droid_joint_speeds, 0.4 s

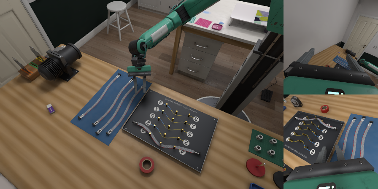R joints -15 41 15 99 -104 60 -51, 497 -477 84, 56 43 -71, 60 -80 -1, 31. L joints 43 41 -32 115 -102 39 -4, 629 99 494, 53 -84 -9, -83 -54 12, 110. Torso joints 827. Camera 876 -192 710, -47 -34 -81, -57 82 -2

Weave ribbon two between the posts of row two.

[-0.41, -0.22, 0.30, 0.39, -0.51, -0.23, 0.69, 0.72, 0.00, 0.00, 0.00, 0.00, 0.00, 0.00, 0.00, 0.00, 0.000]
